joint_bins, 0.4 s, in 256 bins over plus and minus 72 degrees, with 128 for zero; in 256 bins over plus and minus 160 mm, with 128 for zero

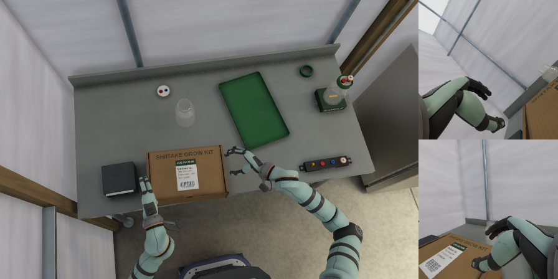R joints 32 45 -22 115 67 -46 67, 520 -97 189, 12 81 -57, 96 4 27, 51, tips 12 8 104, 18 70 105, 3 71 105. L joints 14 25 -23 133 -15 -72 68, 502 196 188, 79 11 -61, -60 -7 -79, 49, tips 13 -8 104, 18 -70 106, 3 -70 105. Torso joints 252. Base. Camera 236 82 1283, 33 -11 -94, -22 -98 4

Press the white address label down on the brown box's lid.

122 123 129 134 116 129 130 159 128 128 128 128 128 128 128 128 128 124 129 126 131 125 130 129 155 128 128 128 128 128 128 128 128 128 128 128 128 128
